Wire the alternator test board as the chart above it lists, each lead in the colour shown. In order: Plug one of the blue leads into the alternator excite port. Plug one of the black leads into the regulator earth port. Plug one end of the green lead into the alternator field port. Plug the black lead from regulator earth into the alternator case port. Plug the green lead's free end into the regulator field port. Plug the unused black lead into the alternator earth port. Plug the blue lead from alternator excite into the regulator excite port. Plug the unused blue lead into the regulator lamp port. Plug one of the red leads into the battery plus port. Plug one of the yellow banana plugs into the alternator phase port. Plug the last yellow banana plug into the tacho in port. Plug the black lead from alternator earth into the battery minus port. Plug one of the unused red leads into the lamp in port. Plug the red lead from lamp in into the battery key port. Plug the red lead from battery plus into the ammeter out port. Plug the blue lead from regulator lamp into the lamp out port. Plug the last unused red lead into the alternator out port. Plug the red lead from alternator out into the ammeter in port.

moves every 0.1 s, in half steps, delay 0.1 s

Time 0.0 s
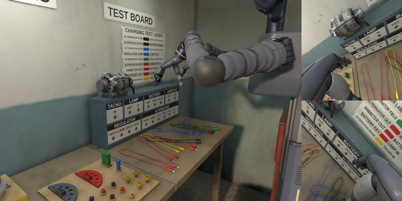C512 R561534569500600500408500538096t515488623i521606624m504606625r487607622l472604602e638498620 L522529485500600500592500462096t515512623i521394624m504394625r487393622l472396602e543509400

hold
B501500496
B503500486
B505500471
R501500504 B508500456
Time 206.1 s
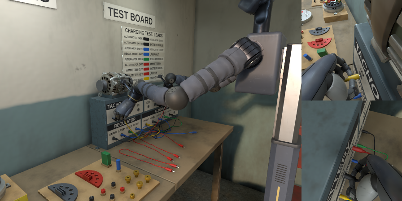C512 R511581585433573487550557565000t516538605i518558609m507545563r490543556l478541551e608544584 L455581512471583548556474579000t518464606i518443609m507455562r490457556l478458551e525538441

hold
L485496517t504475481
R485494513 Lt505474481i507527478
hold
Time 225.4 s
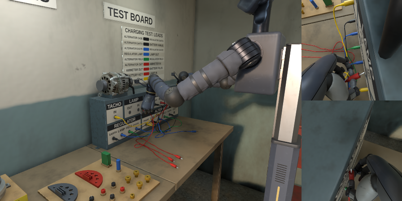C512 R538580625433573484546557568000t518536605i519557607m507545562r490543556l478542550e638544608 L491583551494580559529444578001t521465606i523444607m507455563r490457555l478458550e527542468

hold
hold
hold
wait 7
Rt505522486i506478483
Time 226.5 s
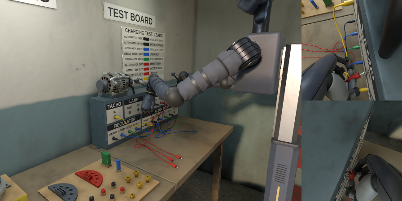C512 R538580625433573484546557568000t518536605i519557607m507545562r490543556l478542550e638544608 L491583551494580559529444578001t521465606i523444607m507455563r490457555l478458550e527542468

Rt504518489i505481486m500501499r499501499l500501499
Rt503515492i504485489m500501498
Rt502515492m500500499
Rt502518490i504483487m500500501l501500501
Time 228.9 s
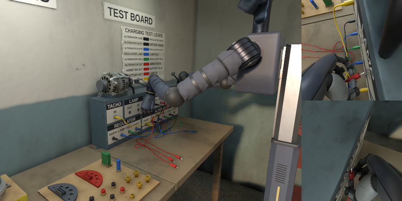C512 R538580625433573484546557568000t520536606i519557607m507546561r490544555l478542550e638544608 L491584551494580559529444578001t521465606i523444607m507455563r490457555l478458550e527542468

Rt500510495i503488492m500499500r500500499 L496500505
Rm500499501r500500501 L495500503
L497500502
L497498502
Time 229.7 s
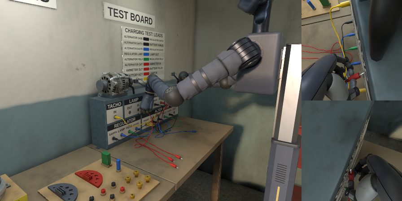C512 R538580625433573484546557568001t519535606i519557608m507545562r490543555l478542550e638544608 L489583552494579561532444576001t521466606i523444608m507455563r490457555l478458550e527542468

L493492493505506507500t503487493i499513491
L491490494505506507500t503484491i500516489
L489490495505506507500t503481489i501517488
L486492498506508508500t504478487i504518488
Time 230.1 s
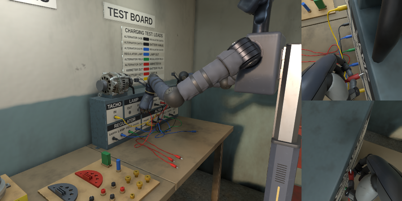C512 R538580625433573484546557568001t519535606i519557608m507545562r490543555l478542550e638544608 L488581552493577564539443573001t521466606i519444607m507455563r490457555l478458550e527542465

L485494503511510512500t504476484i505519486
L481496508511510512500t504474482i506522483
L478494510506506508500i506522482
L476492512
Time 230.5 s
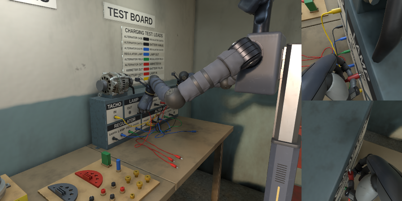C512 R539580625433573484545557569001t519535606i519557608m507545562r490543555l478542550e638544608 L487581552493573568547442567000t521464606i518443608m507455563r490457555l478458550e527542462

L476494514
L478494513t501476483i506524480
hold
hold
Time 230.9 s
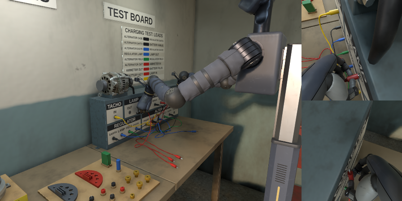C512 R538580625433573484545557569001t519535606i519557608m507545562r490543555l478542550e638544608 L485581553493573568547442567000t518464606i518443608m507455563r490457555l478458550e527542463

hold
hold
hold
hold
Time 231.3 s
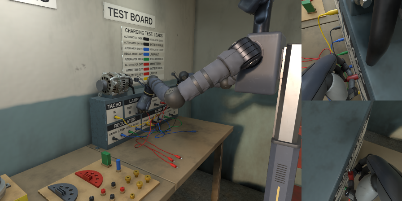C512 R538580625433573484545557569001t519535606i519557608m507545562r490543555l478542550e638544608 L485581553493573568547442567000t518464606i518443608m507455563r490457555l478458550e527542463

hold
hold
hold
hold
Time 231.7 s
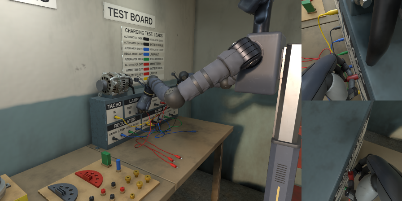C512 R538580625433573484546557568001t519535606i519557608m507545562r490543555l478542550e638544608 L485581553493573568547442567000t518464606i518443608m507455563r490457555l478458550e527542463

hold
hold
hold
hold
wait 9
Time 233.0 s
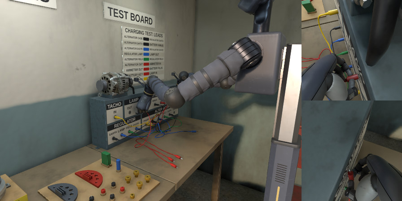C512 R538580625433573484546557568001t519535606i519557608m507545562r490543555l478542550e638544608 L485581553493573568547442567000t518464606i518443608m507455563r490457555l478458550e527542463

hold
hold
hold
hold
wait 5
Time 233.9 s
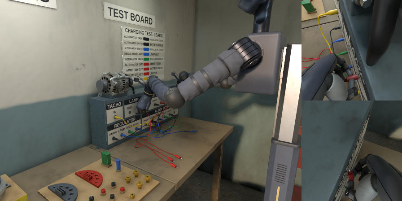C512 R538580625433573484546557568001t519535606i519557608m507545562r490543555l478542550e638544608 L485581553493573568547442567000t518464606i518443608m507455563r490457555l478458550e527542463

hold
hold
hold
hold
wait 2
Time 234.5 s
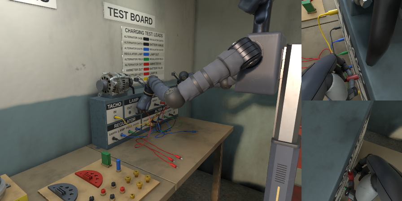C512 R538580625433573484546557568001t519535606i519557608m507545562r490543555l478542550e638544608 L485581553493573568547442567000t518464606i518443608m507455563r490457555l478458550e527542463

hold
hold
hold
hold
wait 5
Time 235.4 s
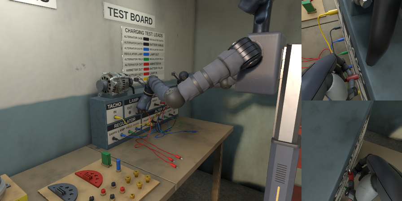C512 R538580625433573484546557568001t519535606i519557608m507545562r490543555l478542550e638544608 L485581553493573568547442567000t518464606i518443608m507455563r490457555l478458550e527542463

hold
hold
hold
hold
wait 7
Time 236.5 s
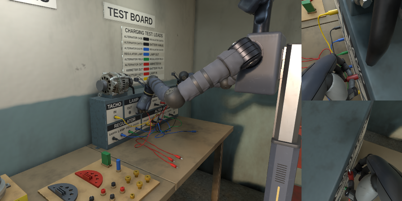C512 R538580625433573484546557568001t519535606i519557608m507545562r490543555l478542550e638544608 L485581553493573568547442567000t518464606i518443608m507455563r490457555l478458550e527542463

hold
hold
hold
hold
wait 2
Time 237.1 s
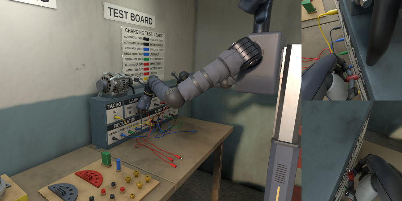C512 R538580625433573484546557568001t519535606i519557608m507545562r490543555l478542550e638544608 L485581553493573568547442567000t518464606i518443608m507455563r490457555l478458550e527542463

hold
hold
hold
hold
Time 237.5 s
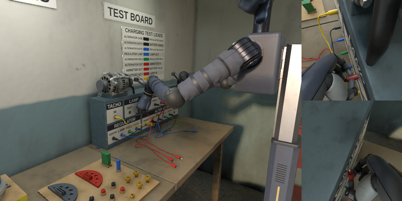C512 R538580625433573484546557568001t519535606i519557608m507545562r490543555l478542550e638544608 L485581553493573568547442567000t518464606i518443608m507455563r490457555l478458550e527542463

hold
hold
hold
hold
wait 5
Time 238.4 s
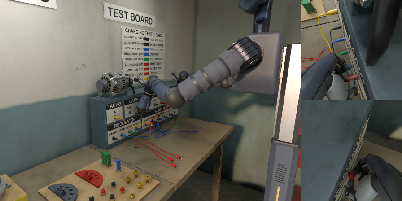C512 R538580625433573484546557568001t519535606i519557608m507545562r490543555l478542550e638544608 L485581553493573568547442567000t518464606i518443608m507455563r490457555l478458550e527542463

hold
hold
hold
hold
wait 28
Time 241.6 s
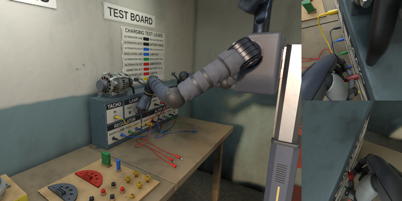C512 R538580625433573484546557568001t519535606i519557608m507545562r490543555l478542550e638544608 L485581553493573568547442567000t518464606i518443608m507455563r490457555l478458550e527542463

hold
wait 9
Rt500511496i503488491 Lt504476483i506523481
R501502502 L495492503t502488493i503513492
R504502499 L500492500t500501500i500501500
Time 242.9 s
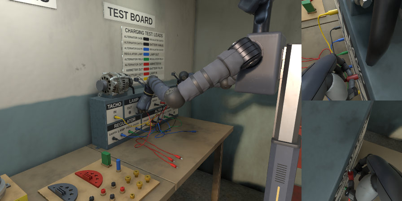C512 R538580625433573484546557568001t518535606i519557607m507545562r490543555l478542550e638544608 L485581553493573568547442567000t518464606i518443608m507455563r490457555l478458550e527542463

R508502494 L502492499t500502500i500499500e494494492
R515500490500498500500e515498507 L503494500t500503500i500498500
R521498485502496499500 L504494499t500504501i500497499
R525498483502492499500t502512494i503487490 L506492498t500504500i499495499m500501503r500502502l500502502
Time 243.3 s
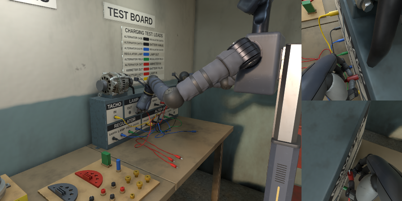C512 R541580623434573484545557569001t517535606i519557607m507545562r490543555l478542550e641544609 L485580553492572569547442566004t518467606i518440609m507455563r490457555l478458550e526541462

R530500477502484499500t502511495i503488491 L504486495i499496499m500502507r500501503l500501503
R535502473503476498500 L503480493m500502507r500502507l501502506
R539502468505470497500 L504472488500502500500i500500499m500500506l501501503
R541502464505464497500 L505466482500508500500i500501500m500500505r500501503l501502503
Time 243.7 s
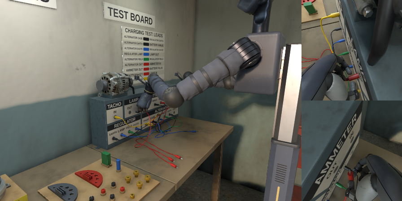C512 R547581618437574477536554576001t518535606i519557607m507545562r490543555l478542550e649544611 L486577552492573568548442566008t518470606i517435608m507457570r490459561l478460555e525540460

R543504460505456497500t501512494i503487490 L508460477497516500500r500500502l501501503
R546506458508450497500 L511456470494526502500r500500502l500500503
R545506456509446499500e556482517 L513454462494536502500r500500502l500500502
R545508456509446499500e553478517 L516456453492546503500r500500502
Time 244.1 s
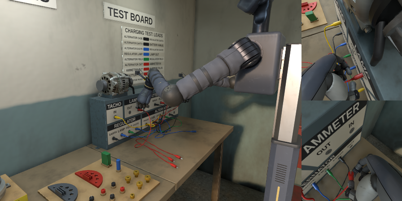C512 R557582608449577462510549586001t518535606i519556607m507545562r490543555l478542550e660542614 L488568546502574567557444560008t518470606i518436608m507457574r490460564l479461559e523536453

R544508455509446499500 L518462446491554504500l500500501
R542508451510446500500t502512495i503487491 L521470439490560507500
R539512451510446500500t501511496i502488492 L523484435490564507500
R537512452508446501500 L525494434491566509500e504466419
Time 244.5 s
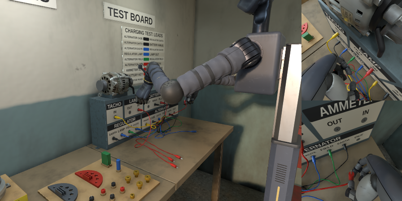C512 R567584598468581451475543587001t518535606i519556607m507545562r490543555l478542550e670539615 L493561533524579556579451536008t518470606i518436608m507457574r490460566l478461560e522530437

R536514450508446504500 L525502434492566510500
R533514450508446504500t502513494i501487491 L526508436494564509500
R532516448508448504500 L527516437494564509500
R529516448507448507500 L525522438495566511500
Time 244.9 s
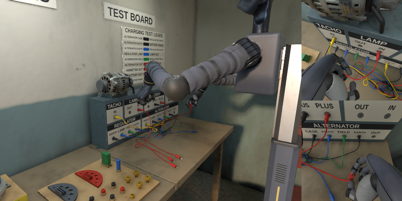C512 R575587587486584447441537572001t517535606i520556607m507545562r490543555l478542550e675537616 L499562519541584536590457497008t518470606i518436608m507457574r490460566l478461560e525524421

R528518446507446507500t503511495i501488492 L524526440496566512500
R526518446507446507500e507492503 L525528441499564513500
R523520445505446507500e500494503 L525532441502564513500
R520522445504446509500t502513493i503488491e496500501 L524534444502564513500
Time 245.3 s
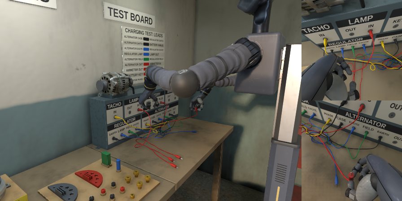C512 R582591575503586449416530545001t518535607i519556607m507545562r490543555l478542550e677535616 L504568505545588513582465455008t518470606i518436608m507457574r490460566l478461560e530517409

R518522441504448509500t501512494i502489492 L526538446502564513500
R515522441503448508500t502513493i503488492 L524540447504564512500
R510524442501446509500t501512494i501489492 L524540447505564511500
R508526441500446510500t502512494 L522542448505564511500
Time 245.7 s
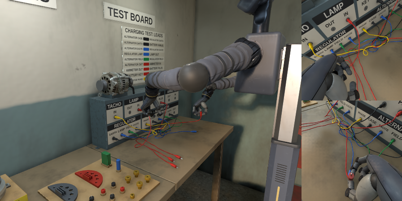C512 R586596563516588455403523510001t518535606i520556607m507545562r490543555l478542550e673538616 L509577492538592495555473421008t518470606i518436608m507457574r490460566l478461560e535512401

R505526441500446510500i502489493 L523544450508564511500
R502526440500446510500 L523546450510564510500
R498526441498448511500 L525546451510564508500
R495526440497448509500 L523548452510564508500
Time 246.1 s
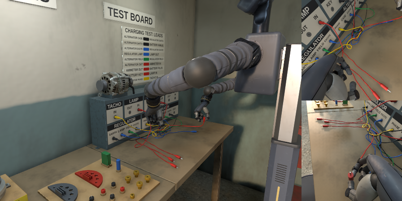C512 R587602551526589464406516471001t518535606i520557607m507545562r490543555l478542550e664542614 L514586481527595486515481403008t518470606i518436608m507457574r490460566l478461560e537509398

R492526440497446509500 L523550452512564506500
R490526441497446509500 L522550455512564504500
R487526443494448509500 L524550457511564502500
R485524447494450509500t502512494 L522550458513562501500
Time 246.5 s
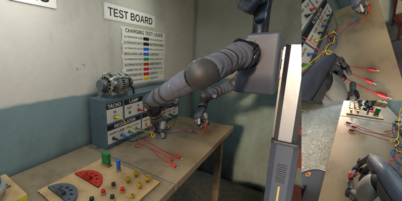C512 R585608538533591473424508436001t518535606i520557607m507545562r490543555l478542550e651548608 L519597471516597484469490405008t518470606i518436608m507457574r490460566l478461560e538513398

R485522454493456507500t503513493i502488492 L520548462513558501500
R485518461495460506500t503516491i502485490 L517542469510552500500
R486516466496468505500t502512494i502489493 L514536475509544499500
R488514472497476502500 L512532479506536498500
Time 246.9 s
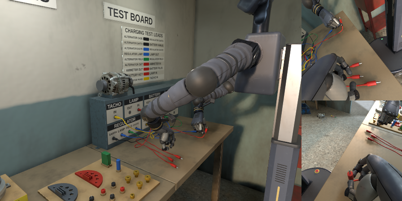C512 R582612529536591480448502415001t519535606i519556607m507545562r490543555l478542550e639552601 L523607464510599487434497425008t518470606i518436608m507457574r490460566l478461560e538519400

R490510478498484501500 L510528483504524499500
R493508483498490501500i496488492 L508522487503516500500
R496506488498494501500e485498493 L506514491
R498504494 L503508498500502500500
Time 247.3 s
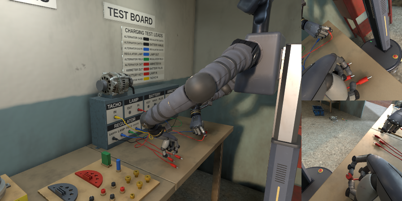C512 R580615524537591482457500410001t518536606i522557607m507545562r490543555l478542550e634553598 L524612460509599489423500437008t518470606i518436608m507457574r490460566l478461560e538522401

Rt503511495i501488493 L500504500
R499500498
hold
Ri498487491
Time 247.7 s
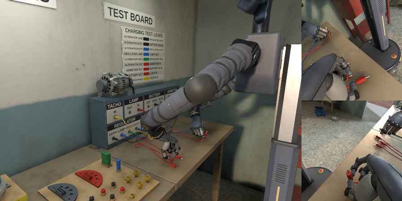C512 R579615524537591482458500409001t519535606i524557608m507545562r490543555l478542550e633552597 L525613460509599489422500437008t518470606i518436608m507457574r490460566l478461560e539523402

hold
hold
Ri501488492
hold
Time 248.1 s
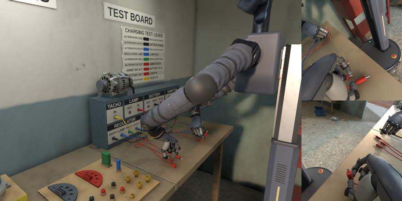C512 R579615524537591482458500409001t520535606i519557607m507545562r490543555l478542550e633552597 L525613460509599489423500437008t518470606i518436608m507457574r490460566l478461560e539522402

Ri503489493
hold
hold
Ri500488491
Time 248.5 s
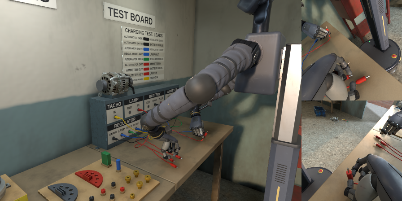C512 R579615524537591482458500409001t520535606i522557608m507545562r490543555l478542550e633552597 L525613460509599489423500437008t518470606i518436608m507457574r490460566l478461560e539522402

hold
hold
Ri502489493
hold
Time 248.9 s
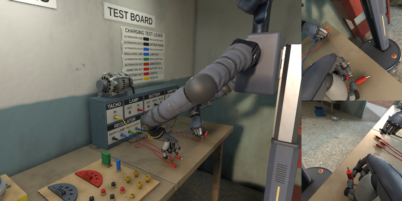C512 R579615524537591482458500409001t520535606i519557607m507545562r490543555l478542550e633552597 L525613460509599489423500437008t518470606i518436608m507457574r490460566l478461560e539522402

hold
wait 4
R498508501503500505500 L503510500500504500500
R497516502505500511500 L506522501500508500500
R496522505509500516500 L506530501500510500500e494520516
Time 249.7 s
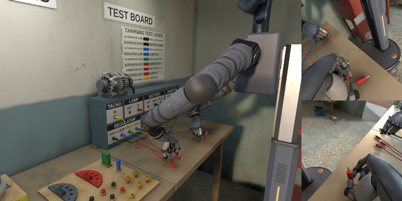C512 R579616524535592484458500409001t521535606i519557607m507545562r490543555l478542550e634553597 L525615460509599489421500438008t518470606i518436608m507457574r490460566l478461560e539524403

R496526505508500519500 L504534499500508500500
R496526505507500517500 L505532497500506500500
R496522505508500514500 L505526497
R495516503505500511500t500513494i503488492 L503520498
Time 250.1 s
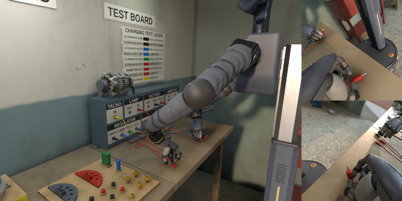C512 R578621525523597489458500409001t521535606i519557607m507545562r490543555l478542550e636554598 L526621460508599489418500443008t518470606i518436608m507457574r490460566l478461560e538528405

R497514502505500507500t500516492i503485490 L500514500
R497510502502500503500t500518490i504483488
Rt500522486i505480486 L498502501
Rt500524484i505478484
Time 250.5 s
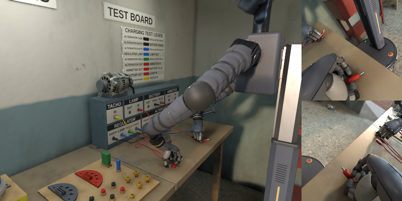C512 R577623525518598491458500409000t521536606i519557607m507545562r490543555l478542550e637554597 L526624460508599489418500443008t518470606i518436608m507457574r490460566l478461560e538530406

Rt501524483i506477483 Lt500496501i501504500
Rt500517489i504484489m500499503r500499502l501499502 Li501505500
Rt498502497i501499497m500499506r500499504l501499503 Lt500496500i501505500
Rt497490501i499510500m500498508r500498508l501498507 Li500505500
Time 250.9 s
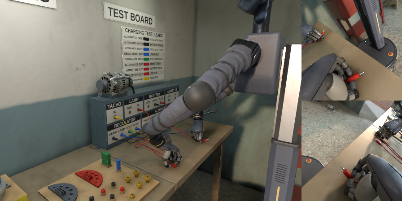C512 R577623525518598491458500409000t520537606i518557607m507545564r490542557l478542551e637554597 L526624460508599489418500443003t518467607i518440608m507457574r490460566l478461560e538529406

Rt497489502i499512501m500499505r500499505l500498504 Lt500498498i500505498
Rt497488503i498512501m500500506l500499502 Lt502487492i503514491m500499498r500500498l501500498
Rt499495500i499504500r500500502l500500502 Lt503477485i505521484m500500497r500500497
Rt500499499l500500502 Lt504476483i506522482m500500497r500500497l501500497
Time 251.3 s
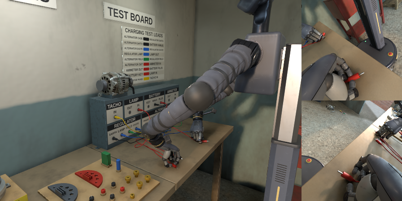C512 R577624525519598491458500409017t517524608i517570608m507543573r490541563l479540556e637554597 L526624460508599489418500443000t518465605i519443607m507456572r490460565l479461559e538529406

Rr500500502 Lt504475483i506523482m500500497r500500497
Ri500499500r500500502l500500501 Li506524482m500500497r500500497l501500497
Rt500501500 Lt503476484m500500497r500500497
Rr500499501l501500501 Lm500500497r500500497l500500498
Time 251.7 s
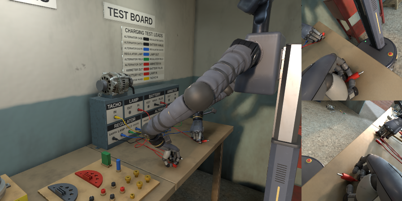C512 R577623525519598491458500409017t517525606i517569607m507544574r490541565l478540559e637554597 L526624460508599489418500443000t518463605i519443607m507457568r490460561l479461555e538529406

Lm500500497r500499497l500500498
hold
L500498500m500500497l500499498
R501494502 L500492500m500499498r499499498
